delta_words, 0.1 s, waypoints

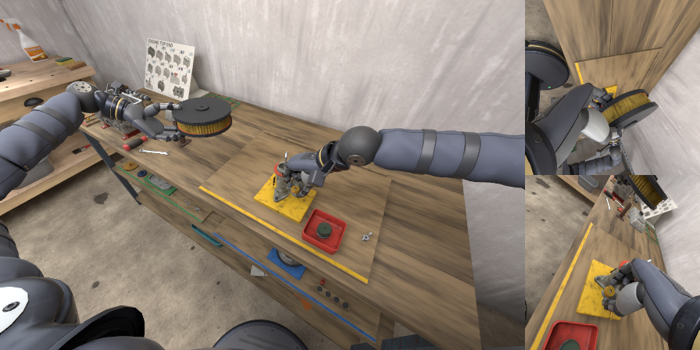R 93 413 347, 0 100 0, -71 0 71, 17, tips 15 24 125, 15 69 125, 6 43 71, -10 40 63, -22 40 56. L -232 283 506, 98 -16 10, -16 -99 -2, 42, tips 15 -19 124, 21 -76 125, 4 -76 125, -12 -75 121, -28 -72 109. Base. Camera 539, 0 72 69, 100 0 0

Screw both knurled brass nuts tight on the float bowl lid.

R right 5 up 15 tipaway 0 open 1t500500500i500499500m500500502r500500503l500500502 L up 1 tipright 1 close 14t500478494i500513498m500508498r500503499l501501500 B500500500
